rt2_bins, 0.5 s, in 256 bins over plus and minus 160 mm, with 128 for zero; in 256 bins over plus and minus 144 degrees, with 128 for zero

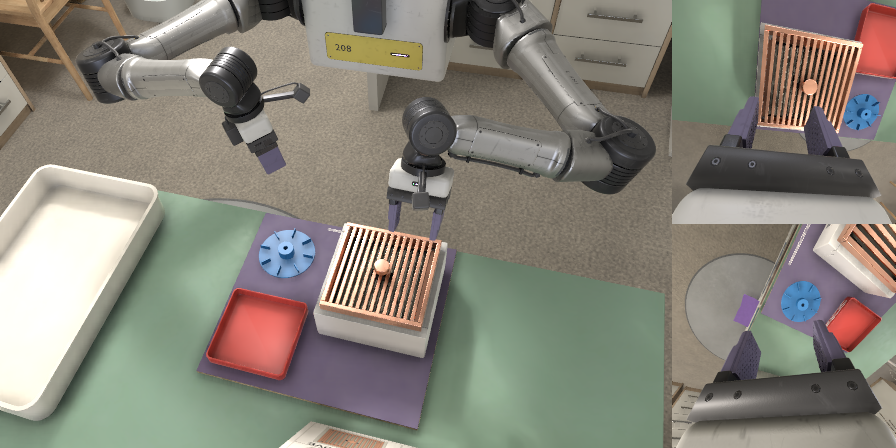R 423 -111 229, 2 22 -97, 76 63 16, 66. L 511 182 215, 44 -1 -90, -3 -100 0, 58. Base. Camera 1107 296 1062, -54 -23 -81, -29 95 -8

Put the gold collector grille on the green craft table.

0 128 127 128 128 128 128 76 156 95 108 128 125 130 98 128 128 128
